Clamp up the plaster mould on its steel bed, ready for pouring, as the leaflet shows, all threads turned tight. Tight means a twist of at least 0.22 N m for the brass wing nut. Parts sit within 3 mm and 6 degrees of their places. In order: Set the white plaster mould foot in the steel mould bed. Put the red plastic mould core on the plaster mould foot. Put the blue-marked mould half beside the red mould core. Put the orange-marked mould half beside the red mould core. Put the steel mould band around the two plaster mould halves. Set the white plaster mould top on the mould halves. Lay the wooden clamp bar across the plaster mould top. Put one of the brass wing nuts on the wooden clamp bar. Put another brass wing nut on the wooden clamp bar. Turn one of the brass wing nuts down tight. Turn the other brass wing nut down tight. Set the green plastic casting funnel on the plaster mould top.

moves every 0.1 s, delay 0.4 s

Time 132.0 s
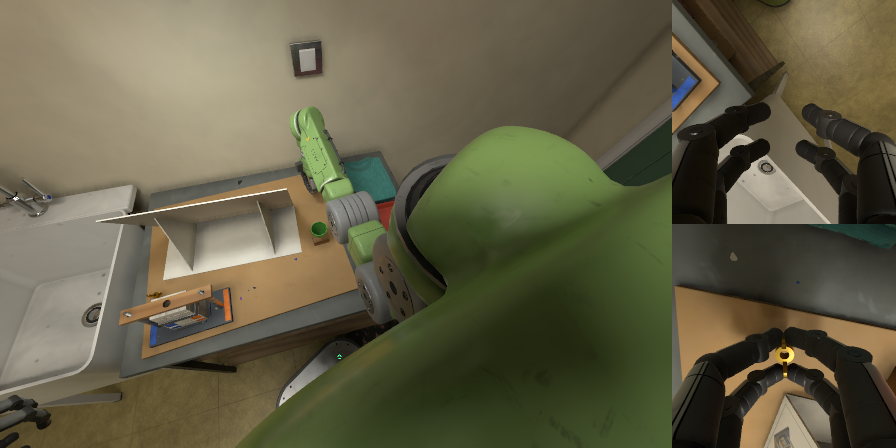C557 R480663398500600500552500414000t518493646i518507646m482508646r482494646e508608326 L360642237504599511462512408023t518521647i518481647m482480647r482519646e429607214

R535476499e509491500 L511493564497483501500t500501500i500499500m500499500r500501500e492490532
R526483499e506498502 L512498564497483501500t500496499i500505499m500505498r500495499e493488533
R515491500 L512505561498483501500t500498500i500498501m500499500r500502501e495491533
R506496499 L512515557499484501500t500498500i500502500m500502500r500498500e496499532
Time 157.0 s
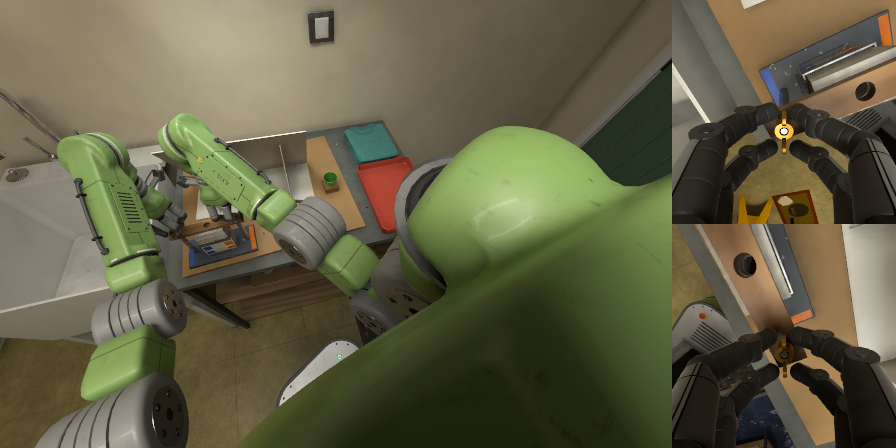C557 R427641351500600500507500600008t518488646i518512647m482512647r482489647e489590305 L389641339500600500599500487008t518512646i518488647m482488647r482513646e423603274

R501500499500503501500t500505498i500491496m500491496r500510495 L501499499500503500500t500494498i500509496m500508497r500491497
R501500499500519501500t500516491i500474485m500474485r500527484 L501499499500519500500t500483491i500526485m500524486r500475486
R501500499500538500500t500526482i500461472m500460471r500539471 L501499498500538500500t500473482i500539471m500537472r500462472
R500499499499551500500t500529480i500459469m500457467r500541468 L501499498500551500500t500471479i500542467m500540468r500459467
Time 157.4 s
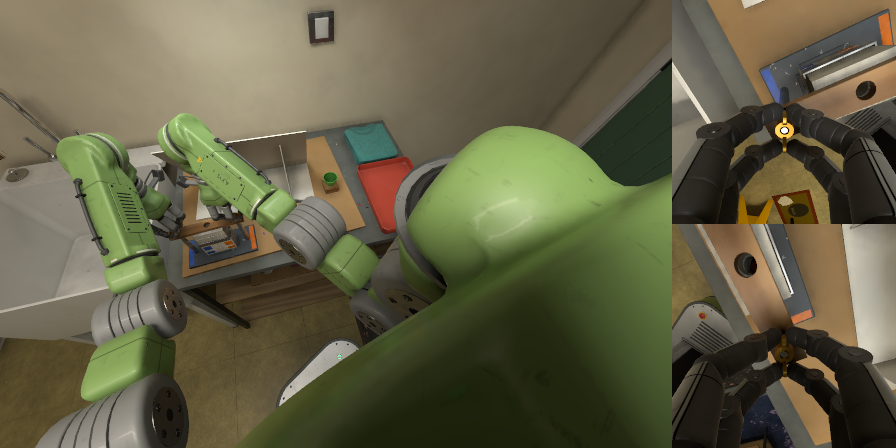C557 R427641351500600500506500600001t518492647i518509647m482509648r482492648e489590305 L389641339500600500599500487001t518508647i518492648m482492647r482510647e423603274

R501499499499557500500m500458468 L501498498500557501500t500472481r500460469
R501499499500560500500 L501498498500560501500i500541468m500539470
R501499499500560500500 L501498498500561500500
R501498499500560500500 L501498498500561500500
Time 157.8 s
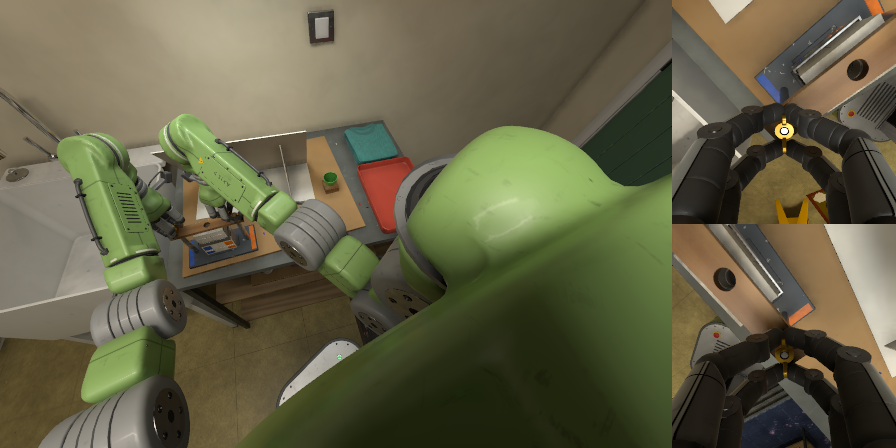C557 R427641351500600500541500591000t518494646i518507646m482508646r482495646e489591305 L390641339500600500588500453000t518506646i518493646m482494646r482507646e423602273

R501499499500560500500 L501498498500560500500
R501499499500560500500 L501498498500560500500
R501498498500560500500 L501498498500561501500
R501498498500560500500e498502502 L501498499500560501500e500496500
